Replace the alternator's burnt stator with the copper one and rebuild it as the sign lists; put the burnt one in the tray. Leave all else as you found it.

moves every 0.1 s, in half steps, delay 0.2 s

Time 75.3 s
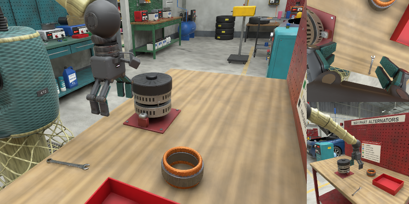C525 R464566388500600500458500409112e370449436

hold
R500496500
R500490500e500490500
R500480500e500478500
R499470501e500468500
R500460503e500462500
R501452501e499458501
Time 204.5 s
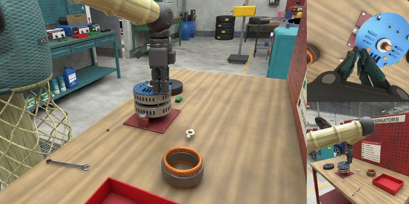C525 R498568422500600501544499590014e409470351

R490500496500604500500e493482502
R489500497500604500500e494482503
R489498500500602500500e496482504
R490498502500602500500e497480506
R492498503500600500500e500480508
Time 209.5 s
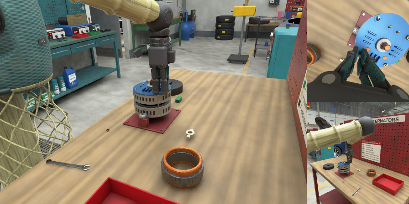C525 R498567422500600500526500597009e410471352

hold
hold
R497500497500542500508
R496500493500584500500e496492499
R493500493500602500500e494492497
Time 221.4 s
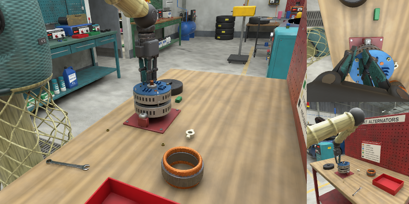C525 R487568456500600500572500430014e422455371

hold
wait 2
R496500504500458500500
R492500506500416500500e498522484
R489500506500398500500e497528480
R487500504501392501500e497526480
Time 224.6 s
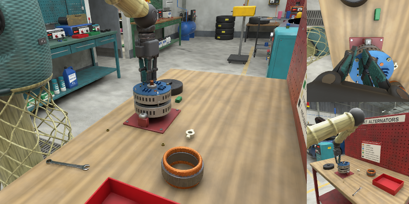C525 R487568456500600500578500437010e422456371

R489500503500396500500e497526480
R487500502500394500500e495524482
R489500500500396503500e495524482
R489500497500396503500e494524480
R490500496500396503500e494522483
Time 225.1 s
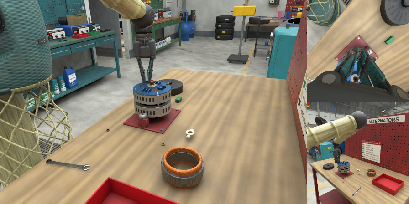C525 R485568456501600500596499527009e421463366

R491500494500396500500e493522482
R493500493500398500500e493516485
R494500494499418501500e496516487
R497500497499458501500e500508497
hold
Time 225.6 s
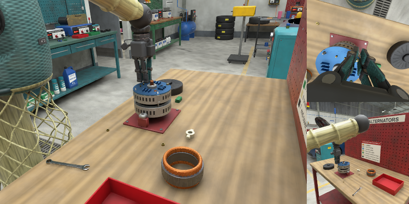C525 R483568454501600501535499594009e419468362

hold
R500500506501542501510
R502500510501584501508e506488511
R504500510500602500500e507486515
R507502510499604499500e509482517
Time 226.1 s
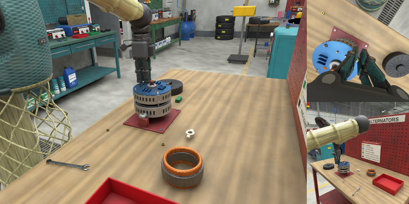C525 R482568454500600501535500594014e419467362

R510500507500604500500e507480518
R510500504500604500500e506480517
R510500504500604500500e505480515
R510500501501604499500e505478518
R510500498500604497500e502478516
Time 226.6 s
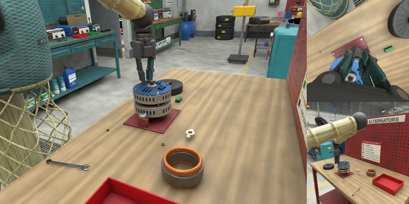C525 R485568456500600500599500515017e421461367

R510500496499602499500e502478516
R510500496500592500500e503482514
R504500499500554500500e502486510
R500500500500508500489
R494500503500456500500
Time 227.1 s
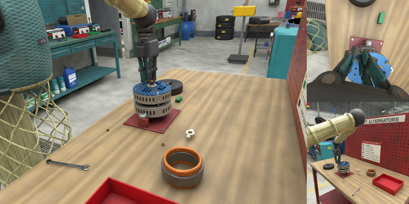C525 R487568456500600500574500432017e422456371

R492500506500418500500e498522484
R489500506500400500500e497528480
R487500504501396501500e497526480
R487500502500396503500e497524483
R489500500499396501500e495524482
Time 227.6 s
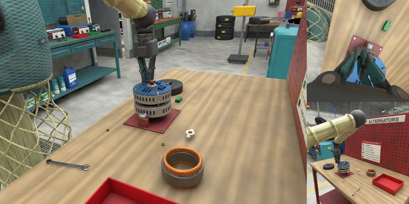C525 R486568456501600500599499484009e421460368

R489500497500396500500e494526480
R490500496501394501500e494520483
R491500494500396503500e494520483
R493500493499398501500e493522482
R494500494499412501500e494516486
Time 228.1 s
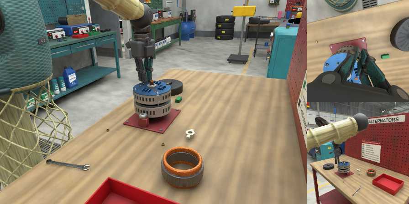C525 R483568455500600501568499573009e420466363

R497500497500450500500
R499500501500496500510
R500500506500548500508
R503500508500586500500e506488511
R506500508500600500500e507484515
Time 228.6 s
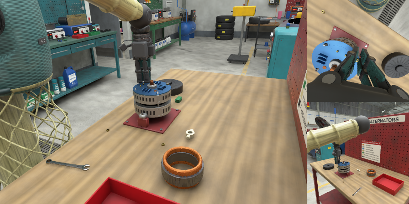C525 R482568454500600500527499596013e419468361

R509500508500602500500e509484517
R509500508500604500500e507480518
R509500506501604499500e506480517
R510500504501604499500e505480515
R511500500500604500500e503480514
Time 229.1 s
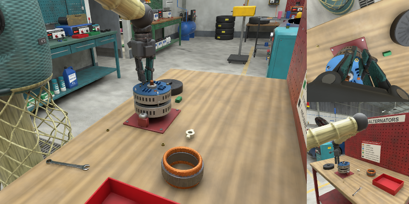C525 R484568456500600500592500540017e421463366

R510500498500604500500e503478517
R508500497500604500500e502476516
R508500497500586500500e502482513
R504500499500546500500
R499500499500498500489
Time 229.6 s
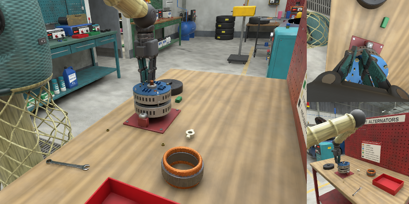C525 R487568456500600500580500440017e422456371

R494500503500448500500
R492500506500412500500e500522486
R489500506500400500500e498526482
R487500504500396500500e497524483
R487500502500394500500e495524482
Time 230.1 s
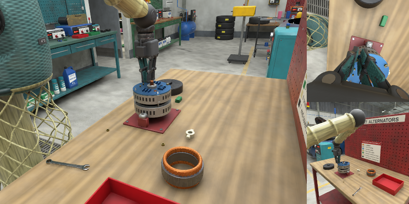C525 R486568456500600500595500469009e422459369

R489500500500394503500e494524480
R489500497500396503500e495526482
R490500496500396503500e494520483
R491500494501396501500e491520480
R493500493500396500500e491522480
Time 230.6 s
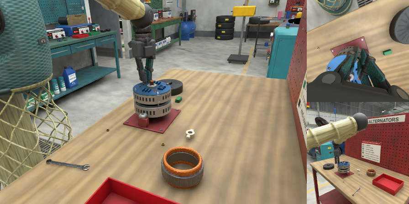C525 R484568456500600500580500561009e420465364

R494500494500416500500
R496500499499458501500
R499500501499490501500
hold
hold
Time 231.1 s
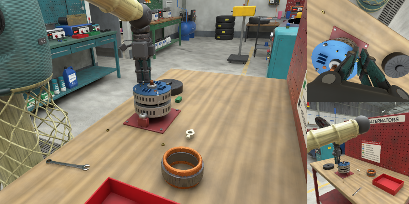C525 R483568454500600500524500597009e419468362

R500500506501542501510
R502500510500584500508e504488510
R504500510500602500500e506488511
R506500508500606500500e506484514
R507500507500606500500e507478518
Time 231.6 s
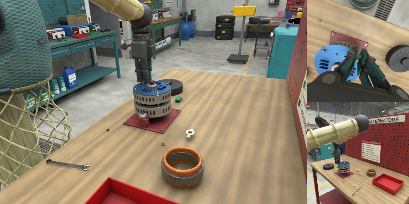C525 R483568455500600500551500586009e420466363

R509498506501606499500e505480515
R510500504501604499500e505480515
R510500501500604500500e505476518
R511500500500604500500e505478518
R510500498500602500500e503478517
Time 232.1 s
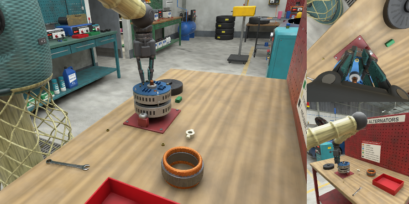C525 R485568456500600500600500495017e421460368

R507500496500590500500e502480513
R504500496500554500500e500490506
R501500499500510500489
R496500504500456500500
R492500506500416500500e498520487
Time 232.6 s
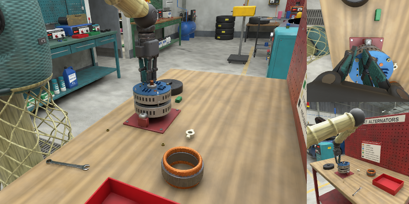C525 R487568456500600500572500431017e422456371

R489498506500400500500e498528482
R489498503500396500500e497526480
R487500502500396500500e497522483
R487500499500396500504e494522483
R489498497499396501500e494522483
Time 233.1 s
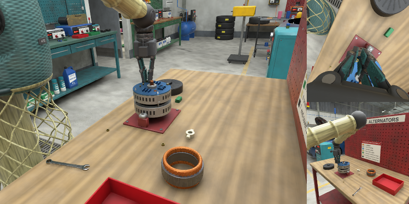C525 R485568456501600500600499503010e421462367

R490498496500394503500e494522483
R491500494500396503500e494520483
R493500493500398500500e493516485
R494500494500410500500e494516486
R496500496499450501500
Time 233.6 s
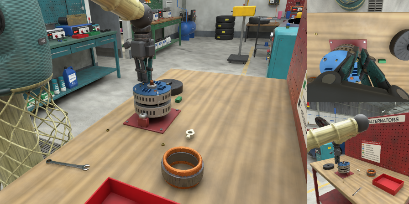C525 R483568455500600501554499584009e419467362

R499500501499498501510
R500500506500548500507
R503500508500584500500e506488511
R506500508500600500500e506484514
R509500508500604500500e507484515
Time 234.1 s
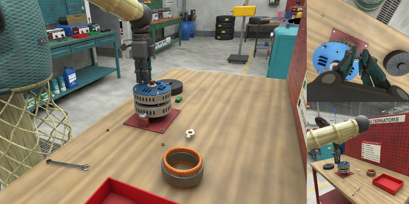C525 R482568455500600501547499588016e420466363

R509500508500606500500e507480518
R509500506500606500500e506480517
R509498503500604500500e505480515
R511498500501602499500e503482514
R510500498500604497500e502478516
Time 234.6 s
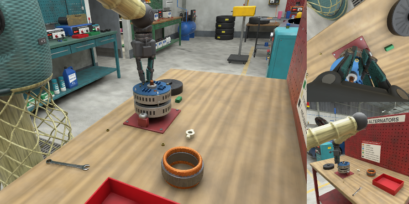C525 R485568456500600500599500511016e421461367

R508500497500602500500e503478517
R508498497500586500500e503482514
R504500499500546500500e502490507
R497500500500498500490
R494498503500446500500e498510493
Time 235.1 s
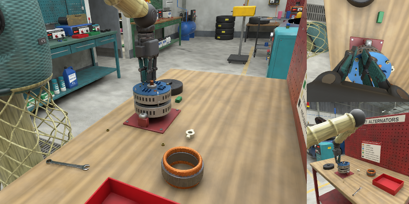C525 R487568456500600500576500435016e422457370

R492500506500412500500e500520489
R489500506500400500500e498524484
R489500503500396500500e497524483
R487500502499394501500e497524483
R489500500499396501500e495524482
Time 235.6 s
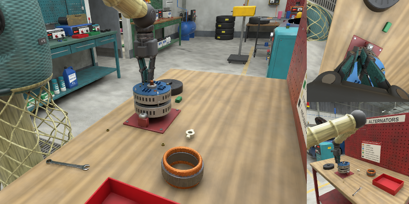C525 R486568456501600500599499487009e421461367

R489500497501396501500e494522483
R490500496501396501500e493520482
R491500494499398501500e494520483
R493500493499398501500e494522483
R494500494500418503500e496516487
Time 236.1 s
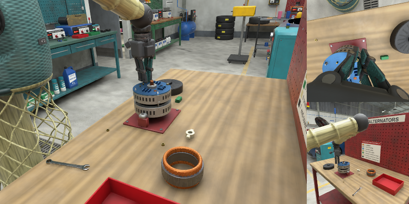C525 R483568455501600501573499569009e420465364

R496500499501458501500
R497500500500488500500
hold
hold
R500500506501544501508
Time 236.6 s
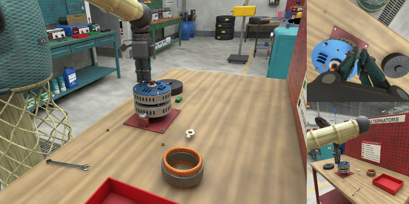C525 R483568454501600501524499597009e419468361

R502500510500586500500e507484515
R504500510500602500500e509486517
R507498510500604500500e507484515
R510498507500604500500e507480518
R509500506500604500500e506480517
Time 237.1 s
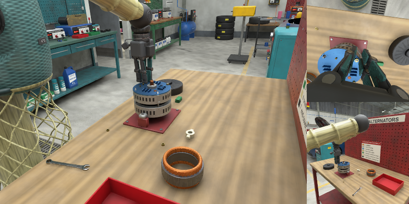C525 R483568455500600500567499574017e420466363

R509500503500606500500e505480515
R510498501500604500500e505478515
R511498500500604500500e503476517
R510500498500602500500e502478516
R507500496499592499500e500480514
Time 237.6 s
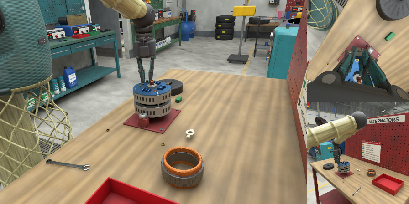C525 R486568456500600500597500477017e422459369

R504498499499554499500
R500500500500508500489
R496500501500456500500
R493500504500418500500e498520484
R489500506500402500500e498526482
